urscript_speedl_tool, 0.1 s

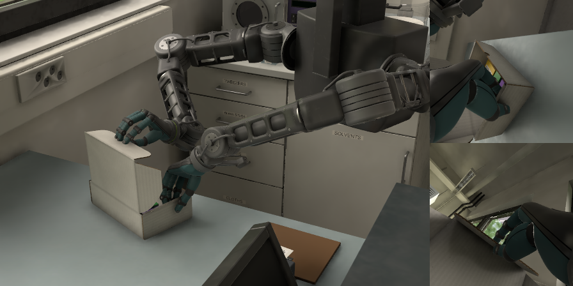R -221 652 1365, -72 23 -65, -10 -97 -23, 0, tips 17 39 124, 24 54 126, 3 53 125, -13 50 122. L -104 807 1321, -34 88 -32, 56 -8 -82, 3, tips 16 -35 124, 20 -54 125, 4 -52 124, -13 -50 121. Base. Camera 859, 0 43 90, 100 1 0

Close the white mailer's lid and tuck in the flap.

speedl(in_tool([0.000, -0.024, 0.023, -0.22, -0.01, 0.02]), a=5) # right
rq_move(255) # right
set_thumb([0.000, 0.000, 0.000]) # right
set_index([0.000, 0.000, 0.000]) # right
set_middle([0.000, 0.000, 0.000]) # right
set_ring([0.000, 0.000, 0.000]) # right
speedl(in_tool([0.000, 0.000, 0.000, 0.00, 0.00, 0.00]), a=5) # left
rq_move(255) # left
set_thumb([0.018, -0.002, 0.000]) # left
set_index([0.000, 0.000, 0.000]) # left
set_middle([0.000, 0.000, 0.000]) # left
set_ring([0.000, 0.000, 0.000]) # left
set_base([0.000, 0.000, 0.00])
